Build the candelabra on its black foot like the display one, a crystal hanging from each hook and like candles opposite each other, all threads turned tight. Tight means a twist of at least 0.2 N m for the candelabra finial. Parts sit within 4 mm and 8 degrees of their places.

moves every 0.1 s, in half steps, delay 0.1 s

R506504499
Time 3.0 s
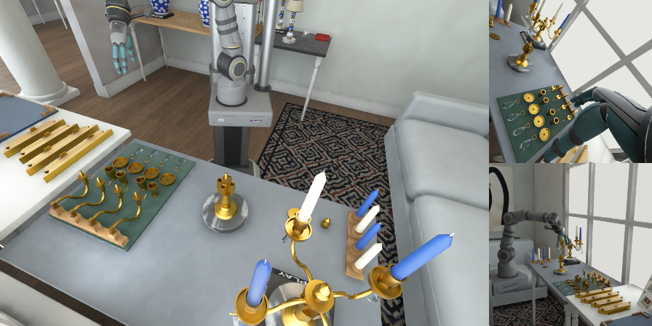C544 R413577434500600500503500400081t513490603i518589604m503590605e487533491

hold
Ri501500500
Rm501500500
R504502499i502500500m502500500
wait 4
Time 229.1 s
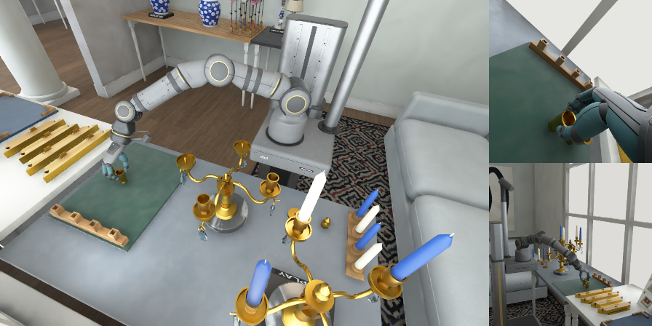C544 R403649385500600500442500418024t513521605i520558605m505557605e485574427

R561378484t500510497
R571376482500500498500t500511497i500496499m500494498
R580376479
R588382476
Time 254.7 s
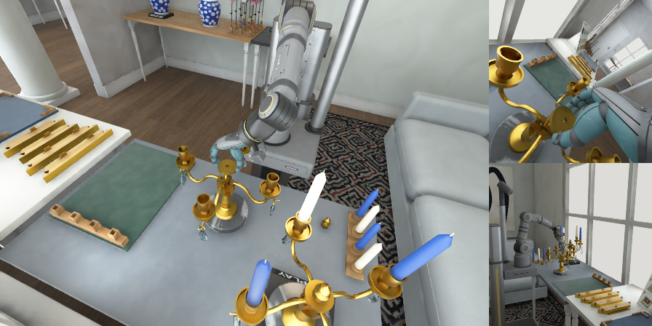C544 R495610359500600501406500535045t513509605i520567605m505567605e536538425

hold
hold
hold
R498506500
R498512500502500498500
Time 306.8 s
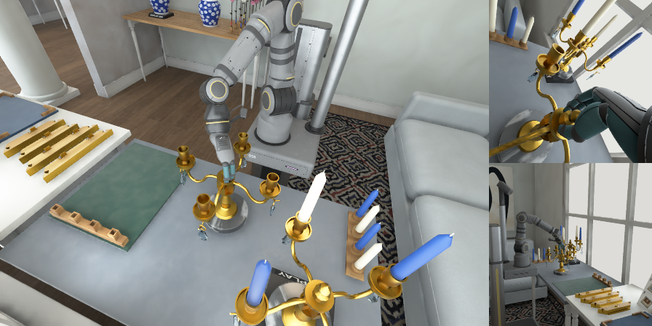C544 R495617360501600503513503401020t511524604i520556605m505559605e529537438

R496502497495616503500m499491498
R496502497498610502500
R496502497500608502500
R498504500502610502500
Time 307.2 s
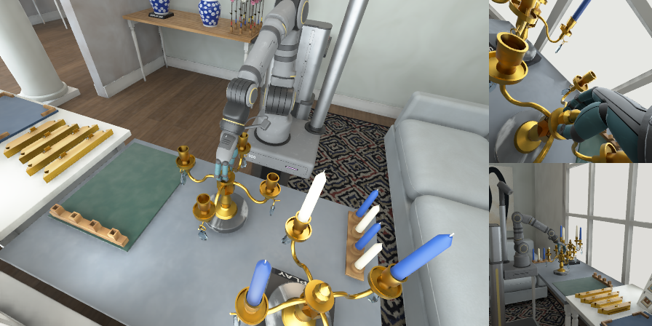C544 R495617359501600501452501412020t513524604i520556605m505557605e536537446

R498504500500620500500t500509498i499495499
R496504499500632502500t500511497i499493498m500491497
R496504499500642502500
R496504499500648502500
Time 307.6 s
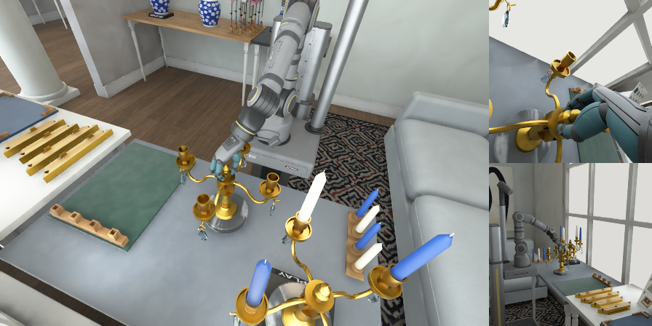C544 R495617359501600501414502450020t513524604i520556605m505557605e542537440

R498502502500650502500
R498502502502652502500
R500502502502652502500
R500504502502644502500
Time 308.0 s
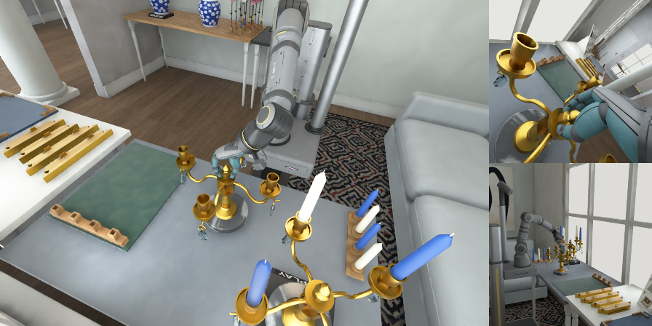C544 R495617359501600500407501536020t513523604i520555605m505556605e532538425

R500502502502604502500
R500502502502560500500
hold
Rt499510498i499496499m500494498
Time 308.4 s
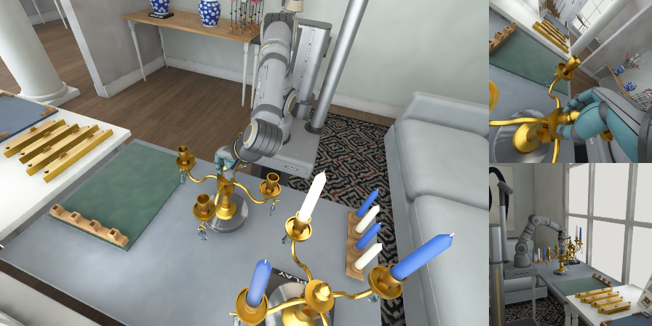C544 R494617359500600500440500580020t513523604i520555605m505556605e524543412

Rt499511497i499495499m500493497
Rt499512496
R502502502500498500500t500506499i499497500m500496499
R502502502500494500500t501500500i500500499m499500500
R502502502500468500500t500499500i500501500m500501500
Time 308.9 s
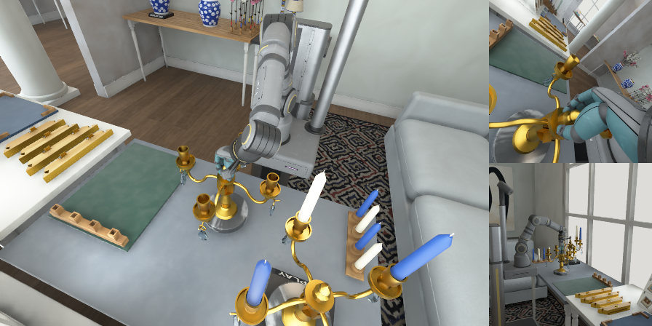C544 R494617359500600500441500581021t513522604i520555605m505557605e524543411

R500504500500426500500t500499500i500502500m500502500
R500502500500386500500t499498500i500502500m500502500
R500502500500362500500t499497500i500503500m500503500
R500502502500352500500t499495500i500505500m500504500
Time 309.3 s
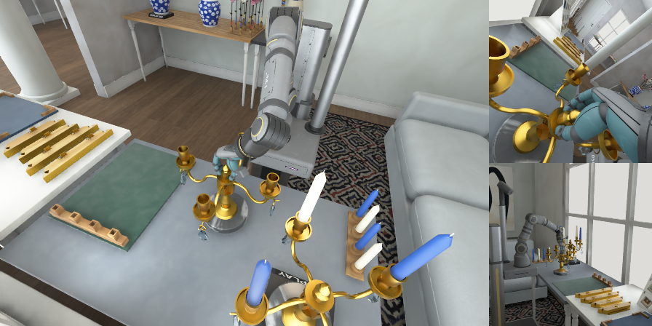C544 R495617359501600500415500553026t514520605i520558605m505559605e527541416

R500504502500350500500
R500504502500350500500t499498500
R500504500500354500500
R500504498498362500500
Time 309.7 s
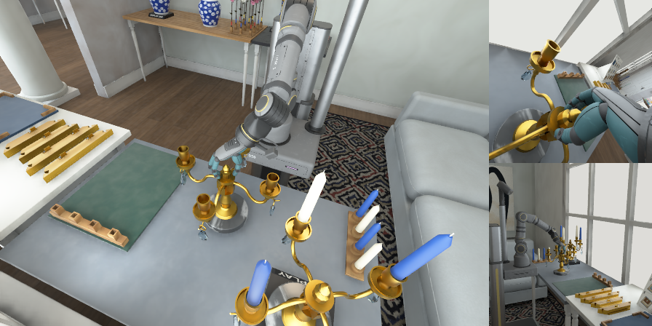C544 R495617359501600501403501475034t513516605i520563605m505562605e538537433

R499502496498374500500
R497502495496386499500
R497502495498392500500m501501500
R494504497498394500500
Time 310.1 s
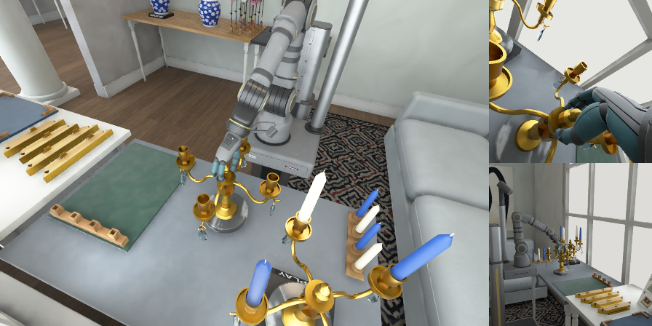C544 R495617359501600501440501420034t512516605i520563605m505562605e541537444

R496504497498392502500
R496506499500384500500e438504483
R498506500500370498500m499500500
R496504499500360498500
